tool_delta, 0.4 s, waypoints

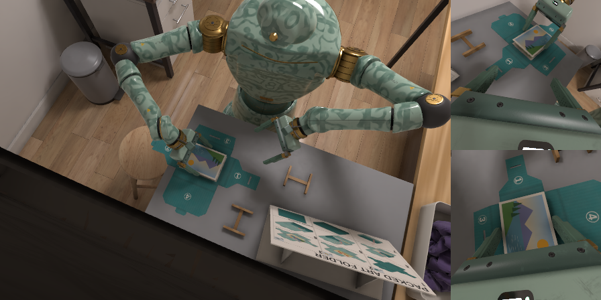R -72 1041 344, 59 77 -24, -38 0 -92, 104. L 140 960 368, -75 64 -17, -22 0 98, 110. Base. Camera 1075, 1 94 34, 100 -1 0

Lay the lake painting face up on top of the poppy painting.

R493500511500500500496 L500501501 B500500500
